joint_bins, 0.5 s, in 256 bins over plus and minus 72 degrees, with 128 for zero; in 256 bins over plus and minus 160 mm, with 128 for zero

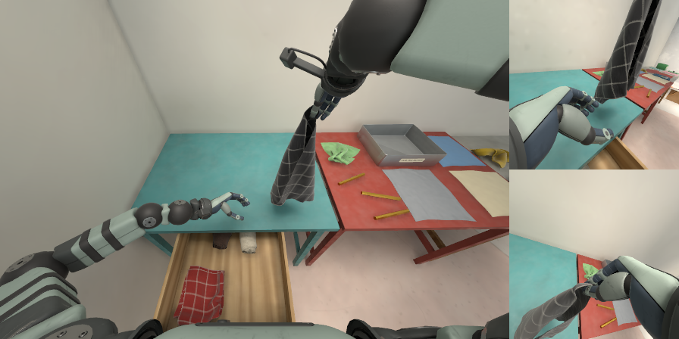R joints 170 11 41 100 58 -28 21, 502 -141 1293, 20 16 -97, 83 -55 8, 0, tips 12 33 105, 16 43 106, 3 37 105, -11 38 102. L joints 45 59 117 123 25 4 -45, 416 38 976, -24 -83 -51, -96 28 -1, 44, tips 12 -11 105, 17 -68 106, 3 -68 105, -10 -69 102. Torso joints 769. Base. Head 0 48. Camera 132 1 1501, 67 0 -75, 0 -100 0

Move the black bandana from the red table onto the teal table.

128 141 137 143 129 153 113 0 128 128 128 128 128 128 128 128 128 128 128 128 128 124 127 127 128 132 128 139 128 128 128 128 128 128 128 128 128 128 128 128 129 128 128 128 128 128
